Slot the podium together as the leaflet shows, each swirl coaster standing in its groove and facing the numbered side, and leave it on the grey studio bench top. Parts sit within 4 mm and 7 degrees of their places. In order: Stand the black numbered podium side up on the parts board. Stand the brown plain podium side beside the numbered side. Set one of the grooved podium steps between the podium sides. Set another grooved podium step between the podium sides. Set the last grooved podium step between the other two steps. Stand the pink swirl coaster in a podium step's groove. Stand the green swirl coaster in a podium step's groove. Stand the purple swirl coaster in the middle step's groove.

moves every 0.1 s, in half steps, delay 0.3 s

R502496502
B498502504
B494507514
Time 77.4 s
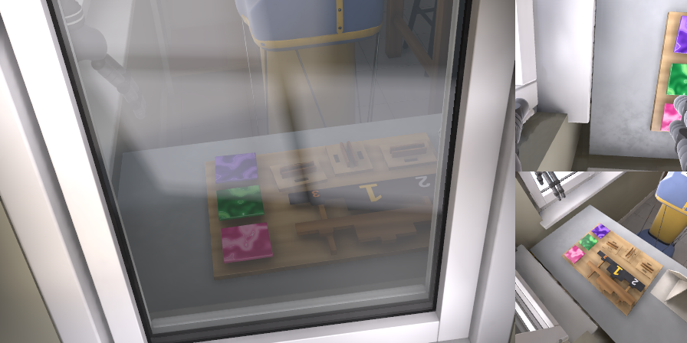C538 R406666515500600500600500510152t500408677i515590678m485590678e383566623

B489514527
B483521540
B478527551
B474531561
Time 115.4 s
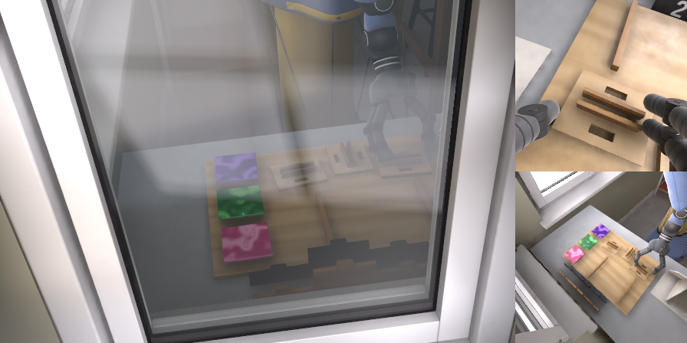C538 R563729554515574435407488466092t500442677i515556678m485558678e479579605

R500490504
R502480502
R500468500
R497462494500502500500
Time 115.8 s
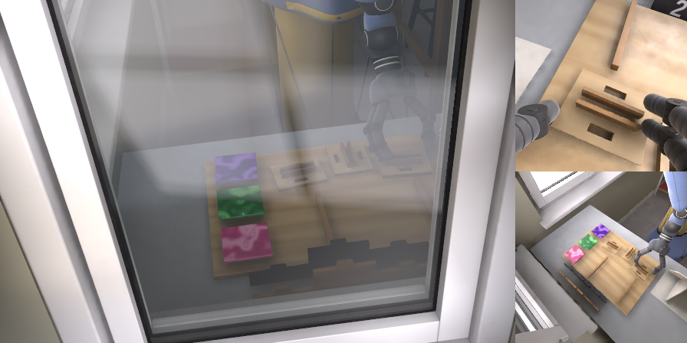C538 R563729554514575435407488466092t500442677i515556678m485557678e479579605

R495470486500506500500m500501500
R496490478500512500500
R496510480498510500500
R497526492
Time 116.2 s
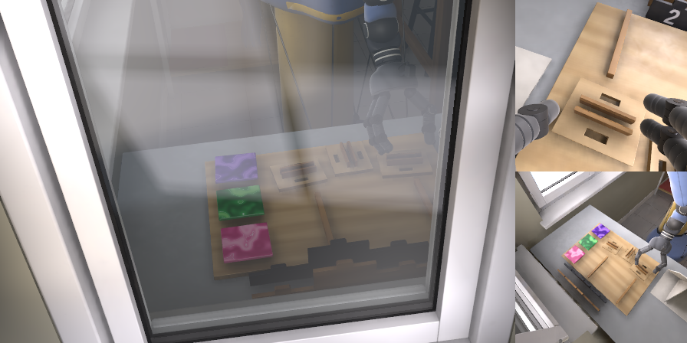C538 R563723553514574435406488467092t500442677i515556678m485556678e477576608

R498526500500502500500
R498522504
R500512504
R500504504
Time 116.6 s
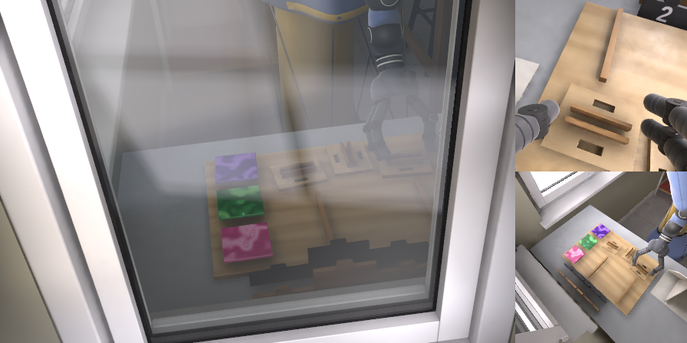C538 R562726549510574434405488472092t500442677i515556678m485557678e481576607

hold
hold
Rt500511500m500492500
hold
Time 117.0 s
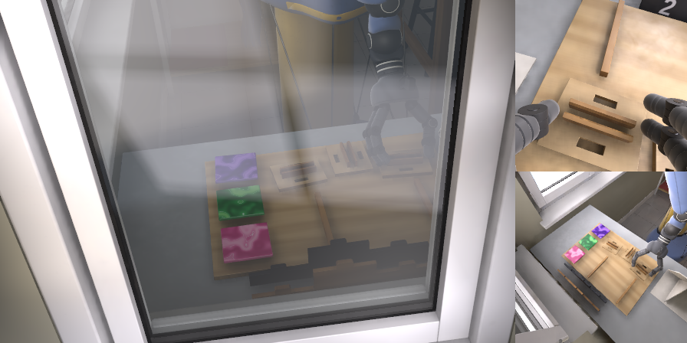C538 R562729549510575434404488473092t500442677i515556678m485557678e483578605

Rt500511500
Rt500510499m500494500
Rt500511499m500494500
Rt500511499
Rt500511499
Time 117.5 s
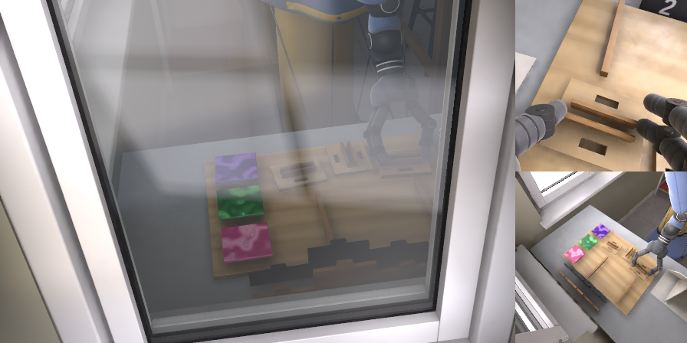C538 R562729549510575434404489473080t500451677i515556678m485551678e483578605

Rm500491500
Rt500509499
hold
hold
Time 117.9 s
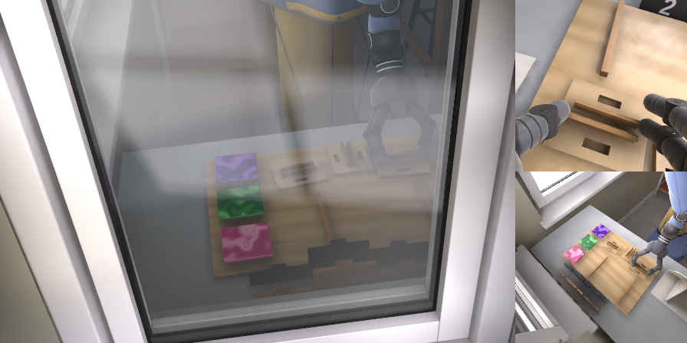C538 R562729549510575434404488473078t500454677i515556678m485554678e483578605

R500490502
R500482502
R500470504
R500464504
R502468504
R502478502
